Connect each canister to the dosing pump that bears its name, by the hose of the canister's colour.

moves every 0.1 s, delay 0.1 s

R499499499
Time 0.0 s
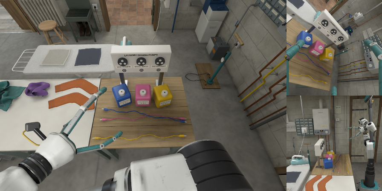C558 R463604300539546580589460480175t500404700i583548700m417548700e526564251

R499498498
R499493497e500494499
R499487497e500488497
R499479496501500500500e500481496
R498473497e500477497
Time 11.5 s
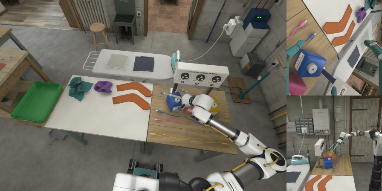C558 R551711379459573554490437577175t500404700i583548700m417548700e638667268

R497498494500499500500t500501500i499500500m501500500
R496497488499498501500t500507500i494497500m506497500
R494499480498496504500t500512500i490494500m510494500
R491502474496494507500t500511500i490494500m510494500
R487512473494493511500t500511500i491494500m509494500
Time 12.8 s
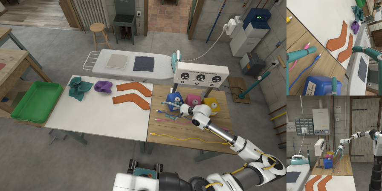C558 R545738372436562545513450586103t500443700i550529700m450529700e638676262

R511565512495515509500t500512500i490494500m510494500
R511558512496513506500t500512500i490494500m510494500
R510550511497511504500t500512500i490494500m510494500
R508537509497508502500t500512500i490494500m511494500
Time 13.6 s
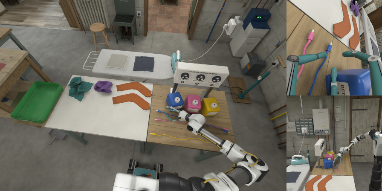C558 R551767379440559554536459584036t500477700i522513700m479512700e633689263

Rt500504500i495497500m504498500
Rt500505499i495497499m505497499
Rt500513496i485491495m515491495
R498499499t500502499i497498499m503498499
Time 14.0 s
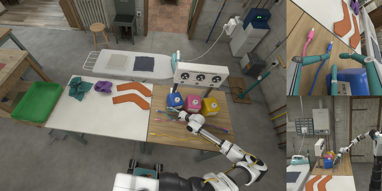C558 R551767379440559554536459584024t500483699i517510699m485509699e633689263

R494502500t500495501i503501501m496503501
R490506503500499500500i507504503e496502508
R483513506e491508513
R478518508500499500500
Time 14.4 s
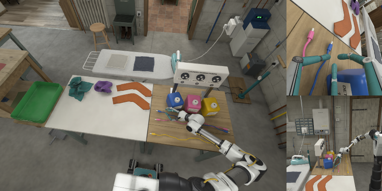C558 R550768379440559554536459584025t500481699i516509699m484510699e632691265

R477521508500499500500m499501501
R479522508
R482522507m499504501
R486521504m498504501
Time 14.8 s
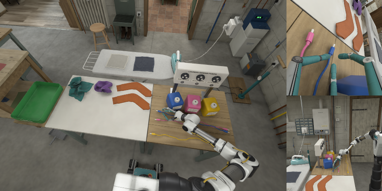C558 R544775382439559553535460585025t500480699i517510700m484508699e627697270

R490516502
R493512500m498503501
R494507500
R496506499
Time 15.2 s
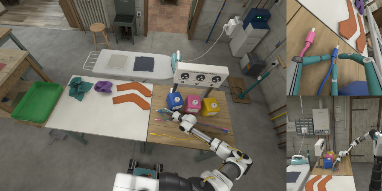C557 R541780384439559554535459584024t500483698i517510700m484511700e625700271

hold
Rt500495502
Rm496499501
Rt500494503
Rt500497502i497498500m500496500
Rt500501502i495497500m503495500
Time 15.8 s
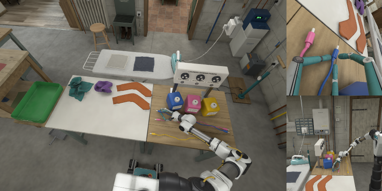C557 R541780384439558553535459584023t500484699i516509700m485512700e625700272

Rt500503501
Rt500503501i495497500m504496500
Rt500503501i495497500m503496500
Rt500498501i495497500m503496500
